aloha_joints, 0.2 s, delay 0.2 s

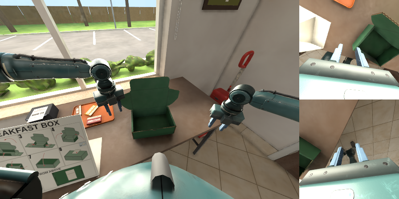R joints 81 64 -92 109 83 -81 65, 423 -301 132, 0 1 -100, -33 -94 -1, 40. L joints 111 48 -114 113 100 -77 96, 418 200 208, -1 -1 -100, 58 -82 0, 40. Torso joints 415. Base. Head 5 42. Camera 113 8 569, 74 6 -67, 8 -100 0
[1.931, 0.839, -1.990, 1.971, 1.746, -1.346, 1.675, 0.37, 1.411, 1.124, -1.603, 1.904, 1.451, -1.421, 1.127, 0.37, 0.415, 0.000, 0.000, 0.000, 0.085, 0.732]

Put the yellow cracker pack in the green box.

[1.931, 0.836, -1.989, 1.970, 1.747, -1.347, 1.677, 0.37, 1.410, 1.124, -1.603, 1.902, 1.452, -1.420, 1.125, 0.37, 0.415, -0.002, 0.016, -0.030, 0.085, 0.732]
